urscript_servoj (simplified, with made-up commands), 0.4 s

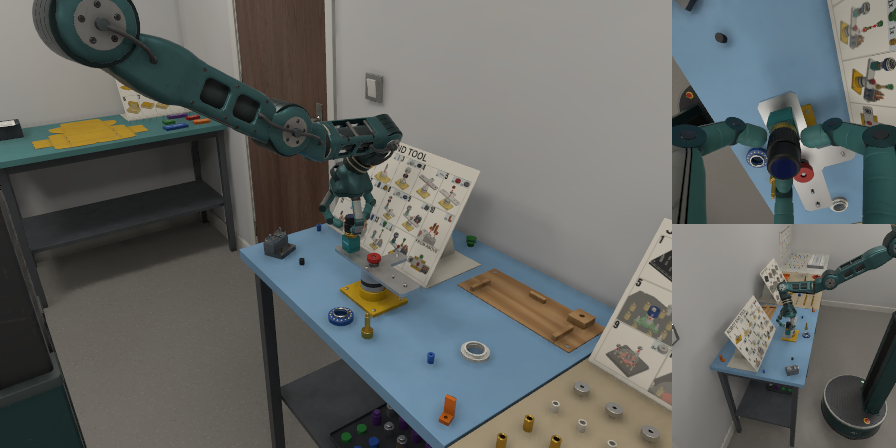R joints -6 50 34 34 -105 59, 574 110 992, 0 0 -100, 63 -77 0, 37, tips 0 -27 136, 23 13 136, -23 13 136. Torso joints 844. Base. Camera -56 -765 1529, 50 75 -44, 83 -56 -2
servoj([-0.1024, 0.8752, 0.5867, 0.5877, -1.8411, 1.0346])
rq_move(191)
set_thumb([0.000, -0.027, 0.136])
set_index([0.023, 0.013, 0.136])
set_middle([-0.023, 0.013, 0.136])
set_torso([0.844])
set_base([0.000, 0.000, 0.0000])

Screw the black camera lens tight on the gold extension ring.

servoj([-0.1019, 0.8734, 0.5902, 0.5883, -1.8417, 1.0376])
rq_move(209)
set_thumb([0.000, -0.022, 0.136])
set_index([0.018, 0.011, 0.136])
set_middle([-0.019, 0.011, 0.136])
